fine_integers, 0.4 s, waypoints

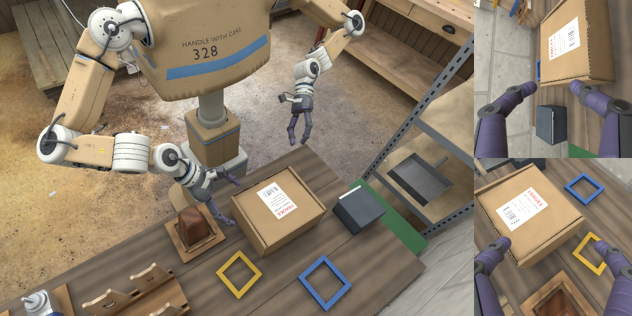R 443 -192 219, 46 53 -71, 75 -66 -1, 104, tips 0 -61 146, 0 60 146. L 374 104 214, 63 -59 -50, -61 1 -79, 40, tips 0 29 146, 0 -28 147. Base. Camera 710 -394 896, -46 35 -81, 56 82 4
44251,-19204,21888,-24146,-10812,-9855,10392,0,-6057,14599,0,5995,14634,37382,10383,21393,-14920,20819,-14466,3967,0,2855,14551,0,-2773,14654,0,0,0

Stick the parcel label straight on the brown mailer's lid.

done
